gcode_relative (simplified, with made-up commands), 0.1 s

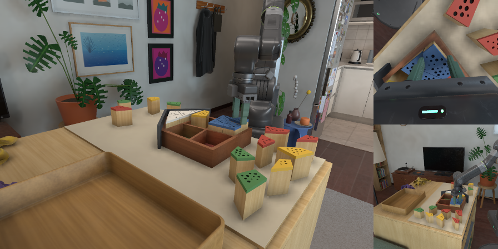R 470 -32 109, 0 0 -100, 81 58 0, 50. Base. Camera 1226 74 354, -87 -34 -35, -37 93 2

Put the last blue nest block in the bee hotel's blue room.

G91 G1 X-0.1 Y0.3 Z-0.5 A0.0 B0.0 C0.0 S39.9
